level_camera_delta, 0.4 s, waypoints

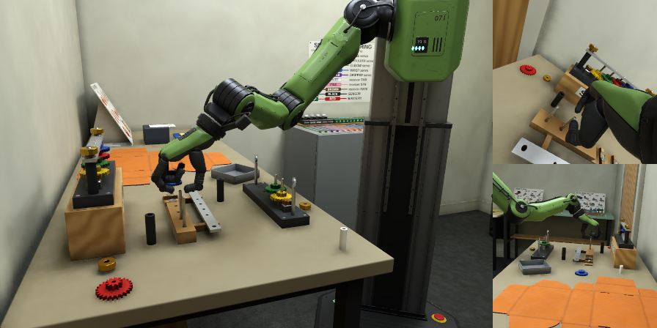R -136 236 684, -9 100 -3, -94 -9 -32, 9, tips 18 29 107, 18 63 108, 6 43 74, -10 40 66. Base. Camera 312, 0 24 97, 100 0 0

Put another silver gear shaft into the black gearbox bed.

R500514500500498500497t500502499i500499500m500501500r500499500 B500500500
